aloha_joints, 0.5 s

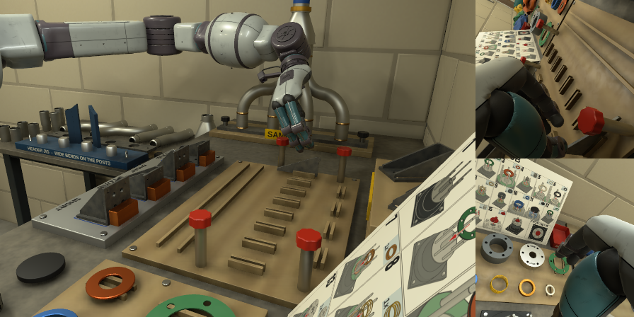R joints 137 34 -72 101 71 -97 63, 774 -60 322, 0 0 -100, 100 -1 0, 119, tips 21 -14 152, 30 130 154, 6 130 155. L joints -31 100 62 76 136 -56 -98, 761 653 84, 46 8 -88, -33 94 -8, 14, tips 21 -41 153, 29 -75 155, 6 -75 154. Torso joints 323. Base. Camera 1164 31 295, -66 68 -33, 71 70 2
[-0.540, 1.743, 1.074, 1.334, 2.372, -0.985, -1.708, 0.12, 0.021, -0.041, 0.153, 0.029, -0.075, 0.155, 0.006, -0.075, 0.154, 2.387, 0.597, -1.259, 1.754, 1.234, -1.696, 1.092, 1.00, 0.021, -0.014, 0.152, 0.030, 0.130, 0.154, 0.006, 0.130, 0.155, 0.323, 0.000, 0.000, 0.000]

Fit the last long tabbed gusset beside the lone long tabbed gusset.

[-0.606, 1.759, 1.047, 1.308, 2.432, -0.918, -1.791, 0.12, 0.021, -0.040, 0.153, 0.029, -0.075, 0.155, 0.006, -0.075, 0.154, 2.386, 0.597, -1.259, 1.754, 1.235, -1.696, 1.091, 1.00, 0.021, -0.014, 0.152, 0.030, 0.130, 0.154, 0.006, 0.130, 0.155, 0.323, 0.000, 0.000, 0.000]
